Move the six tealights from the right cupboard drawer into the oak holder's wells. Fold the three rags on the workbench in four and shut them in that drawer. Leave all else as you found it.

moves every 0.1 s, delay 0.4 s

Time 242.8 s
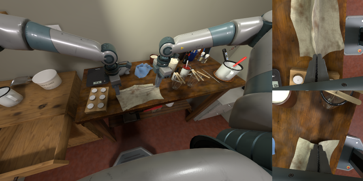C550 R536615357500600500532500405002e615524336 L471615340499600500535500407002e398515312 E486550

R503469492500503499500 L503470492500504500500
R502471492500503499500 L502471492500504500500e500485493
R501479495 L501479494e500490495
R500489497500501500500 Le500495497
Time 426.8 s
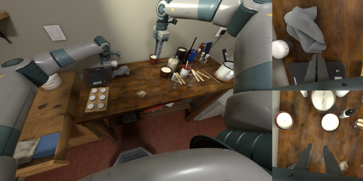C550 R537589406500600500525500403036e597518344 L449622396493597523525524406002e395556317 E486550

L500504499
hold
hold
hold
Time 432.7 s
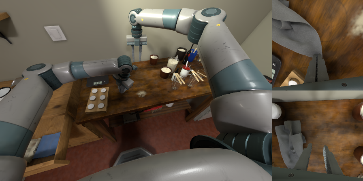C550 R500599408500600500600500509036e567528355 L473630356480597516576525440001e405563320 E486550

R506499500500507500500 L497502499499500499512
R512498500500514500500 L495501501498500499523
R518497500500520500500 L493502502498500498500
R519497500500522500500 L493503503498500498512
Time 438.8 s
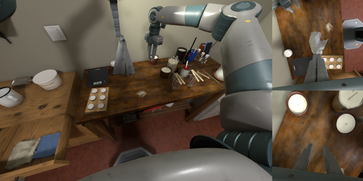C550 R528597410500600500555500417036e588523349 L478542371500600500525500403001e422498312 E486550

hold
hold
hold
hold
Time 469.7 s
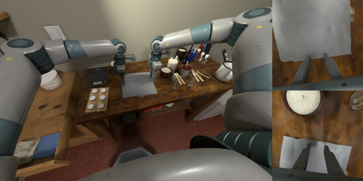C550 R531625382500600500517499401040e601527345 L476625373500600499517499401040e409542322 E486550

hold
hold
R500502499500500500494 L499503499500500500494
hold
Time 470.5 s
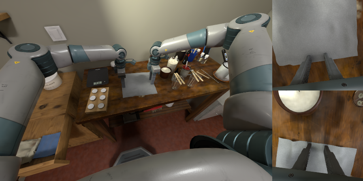C550 R531631383500600500516500401036e600530346 L475631374499600500515500401038e410545323 E486550

L499502499
hold
R500502499500500500494 L499502499500500500495
hold
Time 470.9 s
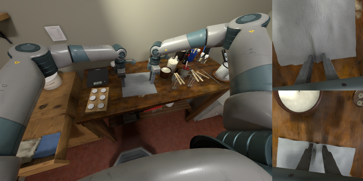C550 R531631383500600500516500401029e601530347 L475631374499600500515500401028e410545323 E486550

R500501499
hold
R500501499500500500495 L499502499500500500494
hold
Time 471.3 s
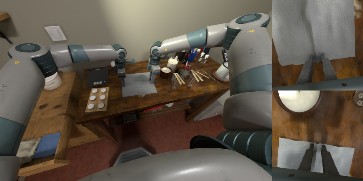C550 R531631383500600500516500401024e601530347 L475631374499600500515500401024e410545323 E486550

hold
hold
R500501499500500500494 L499502499500500499495
hold
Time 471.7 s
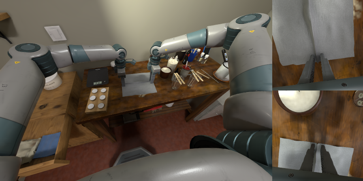C550 R531631383500600500516500401019e601530346 L475631374499600500515500401018e410545323 E486550

hold
hold
R500501499500500499494 L499502498500500500493
R500501499500500499494 L499502498500500500493
R500501499500500500495 L500502498500500500495
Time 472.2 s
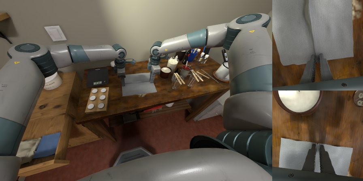C550 R531631383500600500516500401013e601530346 L475631374500600500515500401013e410545323 E486550

R500501499500500500500
hold
hold
R500492498 L499492498
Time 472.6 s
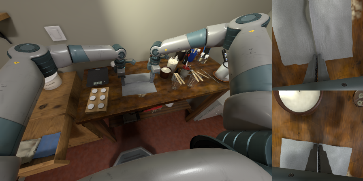C550 R531631383500600500516500401002e600530346 L475631374500600500515500401002e409545323 E486550

R500482498e499489498 L500483498
R499473499 L499474499
R498468500 L500469498
R498468502500498500500 L499468498500498500500
R497468505500496500500 L499468498500496500500
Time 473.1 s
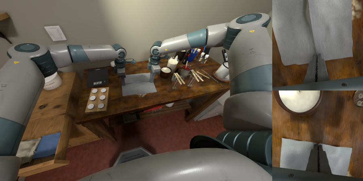C550 R531630383500600500516500401002e601530346 L475630374500600500515500401002e410545323 E486550

R497468508500495500500 L499468499500495500500e503481499
R496467509500495500500 L498468500500494500500
R496468509500494499500 L498468500500494500500
R496469509500495499500 L498469500500495500500
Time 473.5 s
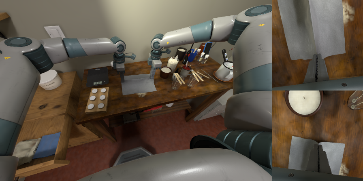C550 R531620383500600500517500401002e601525345 L475620374500600500516500401002e409540322 E486550

R496470509500496500500 L497471502
R496473509 L497473504500498500500
R497475508 L496475506
R497477507e490490501 L497477506
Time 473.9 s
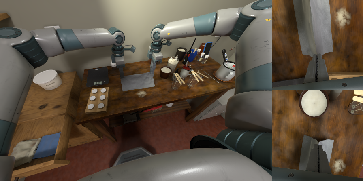C550 R530610387500600500523500403002e601521344 L475610374500600500523500403002e409533321 E486550

R497483504 L497484504
L498491501
hold
hold
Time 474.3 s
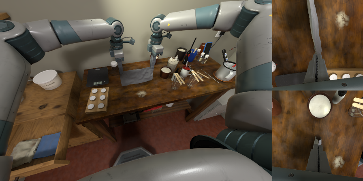C550 R529601390500600500525500403002e599518343 L474601376500600500525500403002e409529320 E486550

hold
hold
R499499499
hold
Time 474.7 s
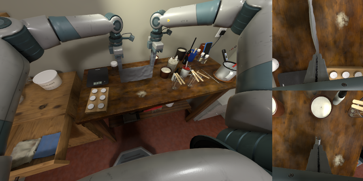C550 R528598391500600500525500403002e598515343 L474598377500600500525500403002e410527320 E486550

hold
hold
hold
hold
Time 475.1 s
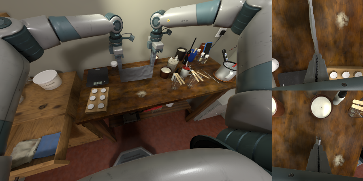C550 R528598391500600500525500403002e598515343 L474598377500600500525500403002e410527320 E486550

hold
hold
hold
hold
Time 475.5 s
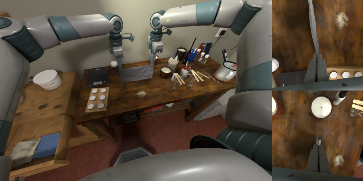C550 R528598391500600500525500403002e597515343 L474598377500600500525500403002e410527320 E486550

hold
hold
hold
R500505496 L500505496
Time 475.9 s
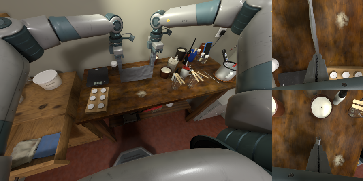C550 R528598391500600500525500403002e597515343 L474598377500600500525500403002e410527320 E486550

R501512493 L501512493
R502517489 L501517490e498508501
R503519487 L502518487e496507500
R504518483 L503518483
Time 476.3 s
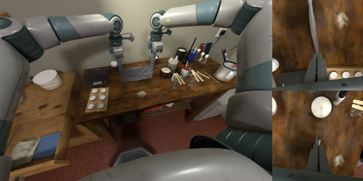C550 R528598391500600500525500403002e597515343 L474598377500600500525500403002e410527320 E486550

R505518479 L505518478
R505518475 L505518475
R506518473 L505518473
R506518473 L506518473
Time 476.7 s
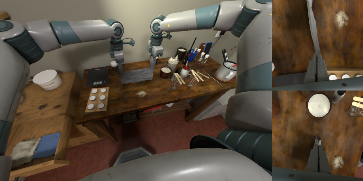C550 R529604388500600500525500403002e599517343 L474604374500600500525500403002e409529320 E486550

R506518474 L506519474
R506518475e507506498 L506519475
R505519475 L505519475
R505519475 L505519475e497507500
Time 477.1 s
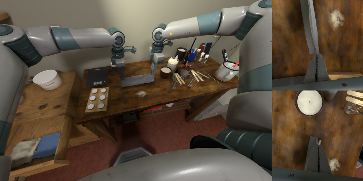C550 R531610380500600500525500403002e603520342 L476610366500600500525500403002e406531320 E486550

R505519475 L504519475
R506519476 L505519476
R505518477 L505518477
R504516480 L504517480
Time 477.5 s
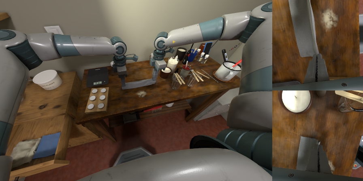C550 R533617372500600500525500403002e607522341 L479617358500600500525500403002e404534320 E486550

R503514482 L504515482
R503513484 L503513484
R503511486 L503511486
R502507490 L502507490
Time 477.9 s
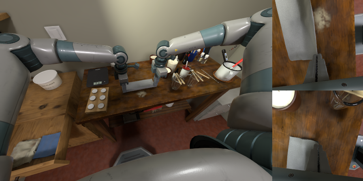C550 R535624365500600500525500403002e610524340 L480624351500600500525500403002e403537320 E486550

hold
hold
R499500499 L499500499
hold
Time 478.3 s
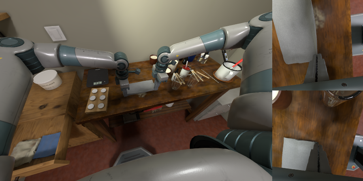C550 R536628360500600500525500403002e612527339 L482628346500600500525500403002e403539320 E486550

hold
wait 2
R499500499
hold
hold
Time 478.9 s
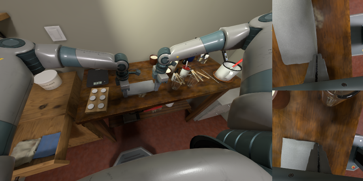C550 R537629359500600500525500403002e612528340 L482629345500600500525500403002e403540320 E486550

hold
R500500499500500500524 L499500499500500500524
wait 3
R499491498 L499491498
R500478498e501488496 L499479497
R500467500e501482494 L498467500
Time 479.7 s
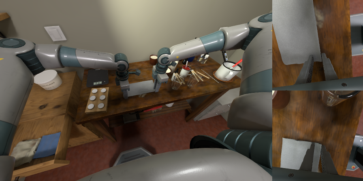C550 R537629359500600500525500403026e612528340 L482629345500600500525500403026e403540320 E486550

R499462505 L497463504
R498463510 L495463510
R496465515 L494465514e501481497
R496472514 L494472514e500484497
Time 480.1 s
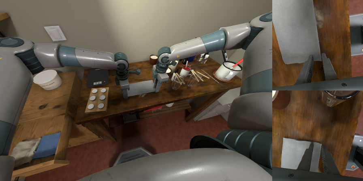C550 R537627359500600500525500403026e613527339 L482627345500600500525500403026e403539320 E486550

R497482509 L496482509
hold
hold
hold
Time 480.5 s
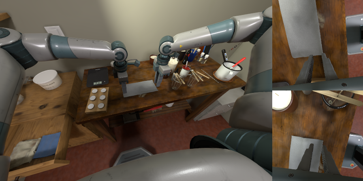C550 R536615363500600500525500403026e613521337 L480615348500600500525500403026e402532319 E486550

hold
R505487500500500500514 L502499500500493500503
R512475501500500500529 L505498502500487500507
R517465503 L508498504500482500500
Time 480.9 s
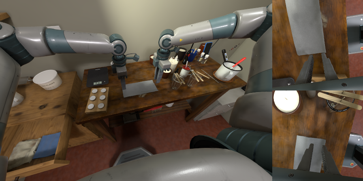C550 R536611365500600500525500403026e613519337 L480610350500600500525500403026e402529318 E486550

R519463503500500499515 L509498504501480500503
R519464503e512488486 L508498505501479500500
R518465502500499499514e512489486 L507498505500479500504
R518468500500493500500e513492486 L508499505500480500500
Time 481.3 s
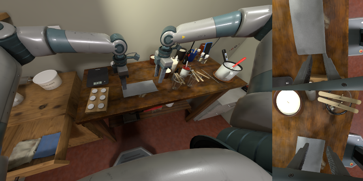C550 R538606365500600500525500403055e614518335 L481610351500600500533500406033e403529318 E486550

R518471499500486500515 L509500504500480500503
R518474498500480500500 L511501504500479500500
R518476497500478500514 L512503505500478500503
R517477496500477499500 L514504506501477500500e517500505
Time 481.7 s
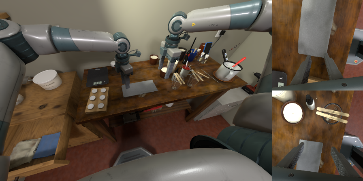C550 R545594367500600500526500403084e619514330 L484610353500600500555500417040e406528319 E486550

R517477496500478499515 L514506506501477500504e518500505
R517476497500478499500 L515505506501476500500
R516478497500479500500 L515506505500476500503
R511484497500485500500 L515506505500476500500
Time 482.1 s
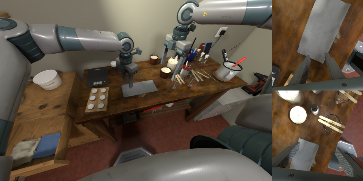C550 R551586367500600500547500411113e624513325 L487611355499600499574500433046e411528321 E486550

R506491498 L515506505500477499503
L515506505501477499500
L515506505501477499503
L515506506501477500500e521502504
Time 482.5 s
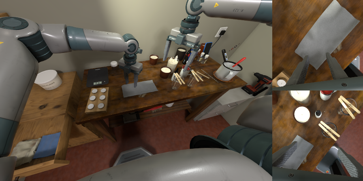C550 R557578366500600500568500426128e629514321 L493613358499600500590501456053e417528322 E486550

L515506505500477500504e522502504
L515506505500477500500
L515506505501476500503
L514507505501476500500
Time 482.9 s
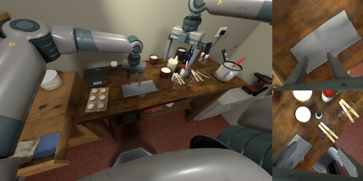C550 R558577366500600500570500429128e630514320 L498615360500600500598500482059e422529324 E486550

L512509505501478500500
L509515503500484500500
L506520501
L503524500
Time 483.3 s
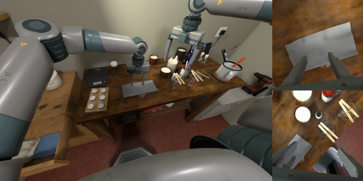C550 R558577366500600500570500429128e629514320 L503618362499600500600501510066e428530325 E486550

L500525499e506516503
L499522499
L499518498
L500511499
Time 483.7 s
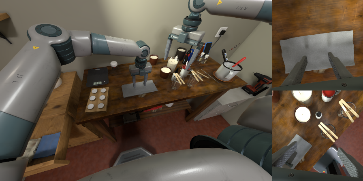C550 R558577366500600500570500429128e629514320 L506623363499600499596501527066e433533326 E486550

hold
L499503499
L499503499500500500490
L499503499500500500490
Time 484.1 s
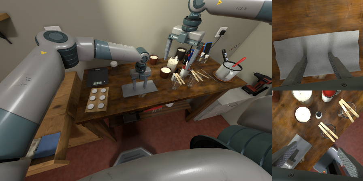C550 R558577366500600500570500429128e629514320 L507631363499600500596501527066e434537327 E486550

hold
hold
L499503499500500500494
R499499499
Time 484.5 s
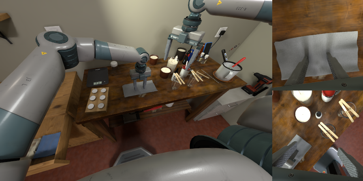C550 R558577366500600500570500429128e629514321 L507631364500600500596500527056e434538327 E486550

hold
hold
L498503499500501501491
hold
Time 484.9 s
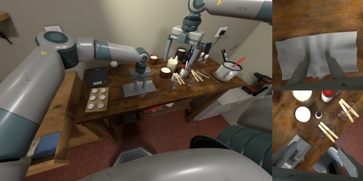C550 R558577366500600500570500429128e629514321 L507631364500600500596500527050e434538327 E486550

hold
L498503498500500500500
L498503498500500500493
hold
L499502498
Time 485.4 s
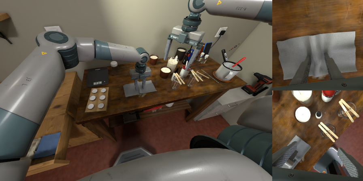C550 R558577366500600500570500429128e629514321 L507631364500600500596500527042e434538327 E486550

hold
L499502498500500500492
hold
hold
hold
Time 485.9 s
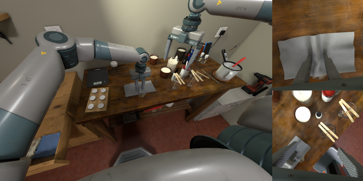C550 R558577366500600500570500429128e629514321 L507631364500600500596500527035e434538327 E486550

L499502499500500501492
hold
hold
hold
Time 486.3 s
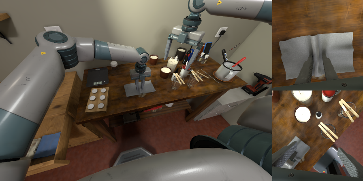C550 R558577366500600500570500429128e629514321 L507631364500600500596500527027e434537327 E486550

L498502498500500500493
hold
hold
hold
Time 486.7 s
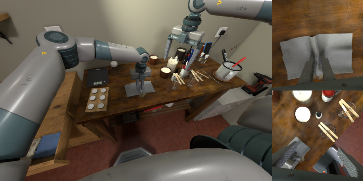C550 R558577366500600500570500429128e629514321 L507631364499600500596501527020e434537327 E486550

L498502498500500500493
L499502498500500500493
L499502499
hold
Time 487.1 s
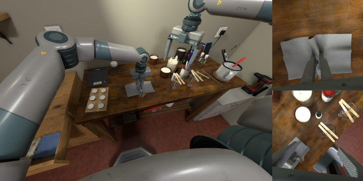C550 R558577366500600500570500429128e629514321 L507631364500600500596500527013e434537327 E486550

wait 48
L499495499
L499488499
L499481499
L500477498
L499476498
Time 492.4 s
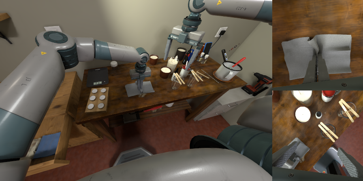C550 R558577366500600500570500429128e629514321 L507631364500600500596500527004e434537327 E486550

L499478498
L499484499e503491499
hold
hold
